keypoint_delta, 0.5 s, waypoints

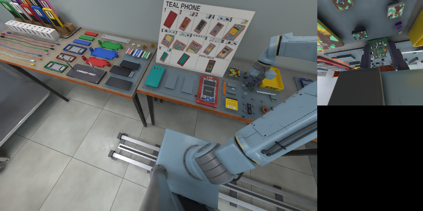R 504 474 391, -8 97 -25, 95 0 -31, 37. Base. Camera 1310, 0 89 46, 100 0 0

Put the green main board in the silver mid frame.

R458460497518507525492501500 B500500500
